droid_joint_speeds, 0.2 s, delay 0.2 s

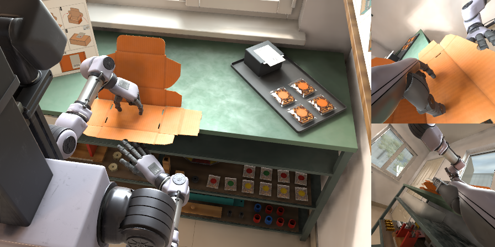R joints -4 -1 93 93 -58 -87, 458 -17 716, 39 73 -56, 36 44 82, 29, tips 56 104 75, 30 144 97, 5 150 106, -20 144 98, -44 120 88. L joints 53 -15 50 27 -91 -74, 644 19 817, 6 -1 -100, -4 100 -1, 46, tips 15 -3 124, 24 -85 126, 5 -43 74, -11 -40 66, -27 -38 59. Torso joints 357. Base. Camera -281 -364 1866, 64 12 -76, 16 -99 -2

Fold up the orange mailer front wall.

[0.25, -0.04, 0.34, -0.80, -0.38, 0.89, 0.69, 0.000, 0.000, 0.000, 0.000, 0.000, 0.000, 0.000, 0.002, -0.007, 0.002, 0.005, -0.004, 0.000, 0.000, 0.000, 0.01, 0.00, -0.02, 0.00, 0.01, 0.00, 0.55, 0.004, 0.006, -0.003, 0.000, 0.000, 0.000, 0.000, 0.000, 0.000, 0.000, 0.000, 0.000, 0.000, 0.000, 0.000, 0.000, 0.000, 0.000, 0.00]
